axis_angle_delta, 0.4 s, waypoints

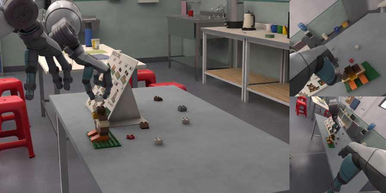R 386 -539 294, 1 0 -100, 66 75 0, 119, tips 21 -14 152, 30 130 154, 6 130 155. L 608 -83 164, 0 0 -100, -100 0 0, 13, tips 22 -35 153, 23 -82 154, 9 -56 78. Base. Camera 298 -1832 554, 26 94 -22, 96 -27 -2

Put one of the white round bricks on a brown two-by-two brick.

right position: -0.1 0.0 -0.1; rotation: 0.04 0.14 0.99 0.8; thumb: 0.0 0.0 0.0; index: 0.0 0.0 0.0; middle: 0.0 0.0 0.0
left position: 0.0 0.1 -0.7; rotation: 0.12 -0.49 -0.86 0.6; gripper: 0.0; thumb: 0.2 -2.1 -0.6; index: 0.3 2.1 -0.6; middle: 0.0 0.0 0.0
base: 0.0 0.0 0.0
